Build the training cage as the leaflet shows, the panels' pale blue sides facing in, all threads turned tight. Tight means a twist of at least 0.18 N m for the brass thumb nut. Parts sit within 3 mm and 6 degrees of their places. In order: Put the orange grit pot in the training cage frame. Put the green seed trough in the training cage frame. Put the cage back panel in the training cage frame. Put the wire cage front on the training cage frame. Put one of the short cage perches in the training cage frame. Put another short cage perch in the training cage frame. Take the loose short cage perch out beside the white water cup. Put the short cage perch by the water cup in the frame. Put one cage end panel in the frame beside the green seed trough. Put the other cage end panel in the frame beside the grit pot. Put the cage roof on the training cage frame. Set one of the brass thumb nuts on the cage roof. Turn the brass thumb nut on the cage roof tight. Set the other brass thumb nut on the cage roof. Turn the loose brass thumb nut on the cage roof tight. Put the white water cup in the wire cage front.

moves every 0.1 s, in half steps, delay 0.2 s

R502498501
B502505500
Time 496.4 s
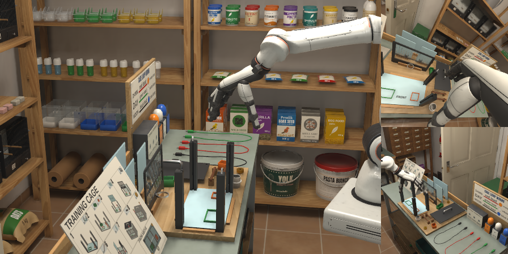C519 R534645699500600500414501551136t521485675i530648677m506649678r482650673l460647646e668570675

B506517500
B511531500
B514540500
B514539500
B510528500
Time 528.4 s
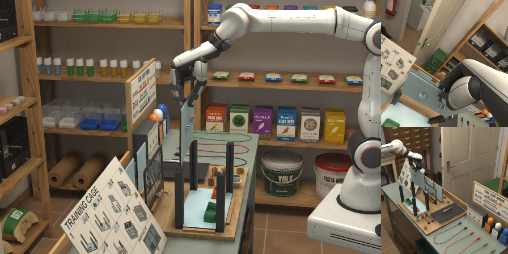C519 R496621675493600501402493517000t522554676i535573678m509574677r485561580l469559572e637569664

R501502503
R501504503500502500500
R501508503
R501508503
R503510503
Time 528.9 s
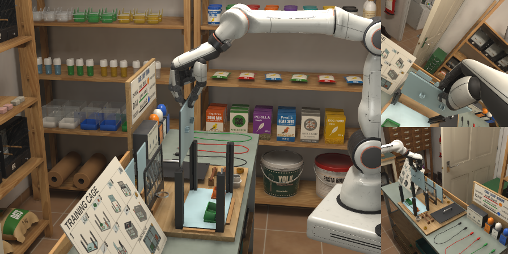C519 R496622676493600501402493518000t522554676i535573678m509574677r485561580l469559572e636569664

R504508501
hold
R502500501
Rt506537483i494481491m498481490
hold
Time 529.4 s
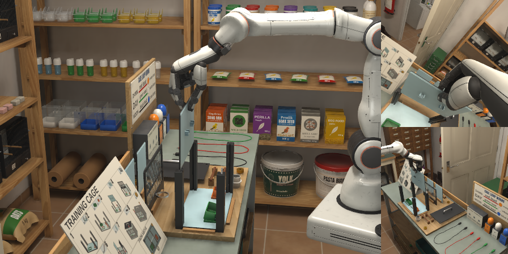C519 R496624676493600501402493518000t522554676i535573678m509574677r485561580l469559572e636569664

hold
R502506501t505538483m505483490
R499518502499502497500
R499538502
R500556500
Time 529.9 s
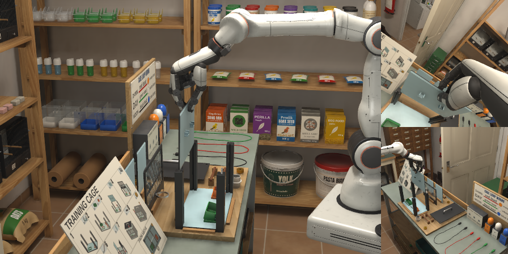C519 R495626676494600501402494518000t523554676i535573678m504573677r485561580l469559572e636569664

R503572499500500500500
R503576499
R502578501t503538483i493481491m501482490
R504578501
R504580501
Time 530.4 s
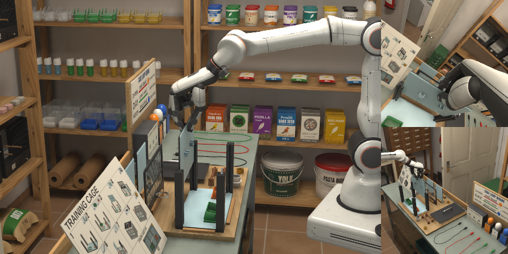C519 R495644676495600501402495518000t523554676i535573678m506573677r485561580l469559572e634569665

R504576501
R504566501
R502552501
R502536501
R504520501t503537483i494480490
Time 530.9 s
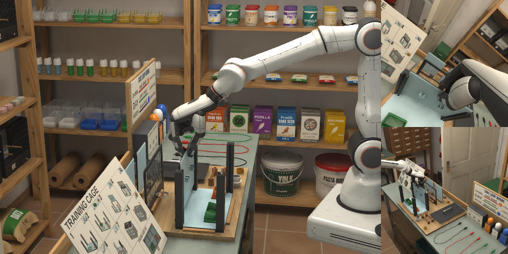C519 R495664676495600501402495518000t522554676i534573678m507574677r485561580l469559572e630569665

R504508501
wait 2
Rt501519493i496490496m500491495
R502498501t500499500i499500500m500499500
Ri500501500m500501500
Rt500499500i501501500m500501500
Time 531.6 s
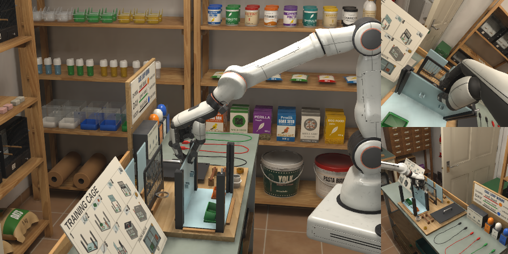C519 R495668676495600501402495518000t522553676i534573678m507574677r485561580l469559572e629569665

Rt500499500i501502500m500502500
Rt500498500i500503500m500502500
Rt500492500i500511500m500511500r500499502l501498504
Ri499511500m501511500r500497509
Rt499497500m502508500r500499507l501498508
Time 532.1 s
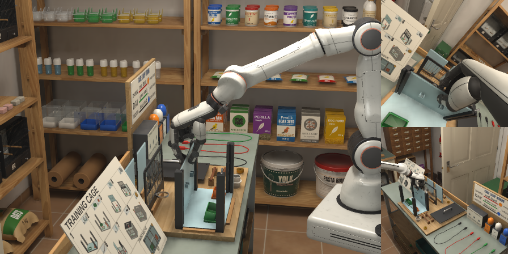C519 R495668676495600501402495518007t522549676i535577678m507577678r485561580l469559572e629569665

R502494501r500499504
R501470503r500500503l500500504
R495444502i500501500m500501500r500500503l500500502
R467436506r500500503l501500502
R435446513500498500500r500500503l501500502
